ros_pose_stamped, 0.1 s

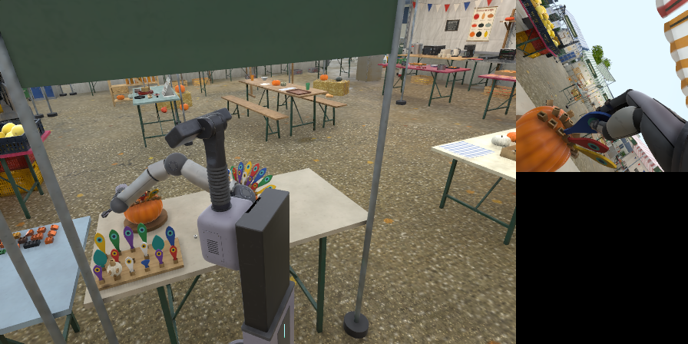R 656 -122 266, 36 -61 -70, 60 -42 68, 0, tips 13 32 104, 19 44 105, 5 43 104, -8 35 47. Base. Camera -431 710 936, 39 -81 -43, -91 -41 -5
pose: {position: {x: 0.6556, y: -0.1223, z: 0.2659}, orientation: {x: 0.842, y: 0.376, z: 0.044, w: 0.385}}
gripper: {position: 0.0000}
thumb: {thumb_x: 0.0130, thumb_y: 0.0324, thumb_z: 0.1036}
index: {index_x: 0.0188, index_y: 0.0442, index_z: 0.1052}
middle: {middle_x: 0.0047, middle_y: 0.0432, middle_z: 0.1045}
ring: {ring_x: -0.0084, ring_y: 0.0354, ring_z: 0.0474}
base: {forward: 0.0000, left: 0.0000, turn_left: 0.000}

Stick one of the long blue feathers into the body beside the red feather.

pose: {position: {x: 0.6611, y: -0.1293, z: 0.2589}, orientation: {x: 0.839, y: 0.377, z: 0.046, w: 0.388}}
thumb: {thumb_x: 0.0160, thumb_y: 0.0614, thumb_z: 0.0866}
index: {index_x: 0.0158, index_y: 0.0269, index_z: 0.0963}
middle: {middle_x: 0.0034, middle_y: 0.0289, middle_z: 0.0960}
ring: {ring_x: -0.0084, ring_y: 0.0364, ring_z: 0.0464}
base: {forward: 0.0000, left: 0.0002, turn_left: 0.000}
